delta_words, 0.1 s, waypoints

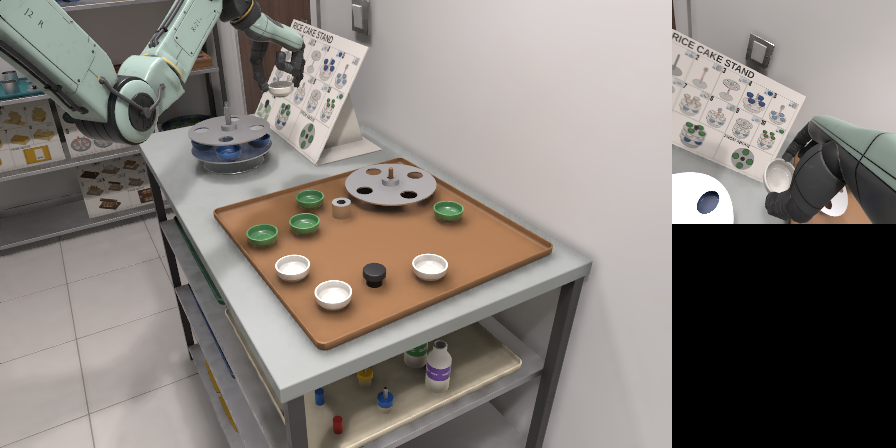R -132 344 1190, -5 99 16, 93 -1 37, 34, tips 19 20 148, 20 90 150, 8 54 76, -13 52 68. Base. Camera 562, -2 51 86, 100 3 0

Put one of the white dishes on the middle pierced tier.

R left 74 down 1 away 66 tipaway 0 close 15t501519497i502482497m500499501r500500500 B500500500
